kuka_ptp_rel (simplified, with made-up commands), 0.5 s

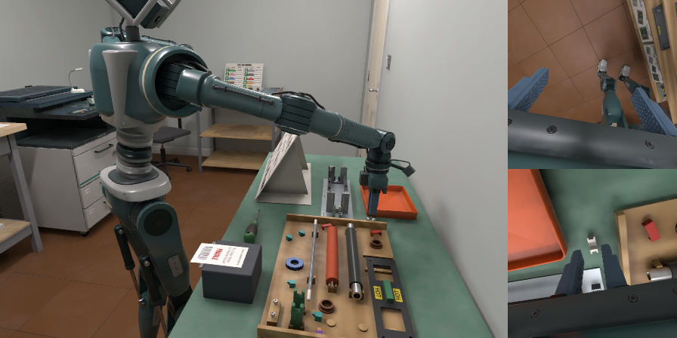R joints 69 60 -88 53 -88 70 41, 487 -547 51, 0 0 -100, -76 -66 0, 25. L joints -31 113 33 121 106 -79 42, 367 327 268, 0 0 -100, 0 -100 0, 110. Torso joints 508. Base. Camera -370 -1065 532, 58 74 -35, 78 -62 -1

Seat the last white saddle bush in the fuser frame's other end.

R: PTP_REL {A1 -1.67, A2 -1.38, A3 0.10, A4 -2.42, A5 0.58, A6 -1.55, A7 -0.98}
L: PTP_REL {A1 -0.05, A2 0.08, A3 0.03, A4 -0.03, A5 0.03, A6 0.03, A7 0.01}
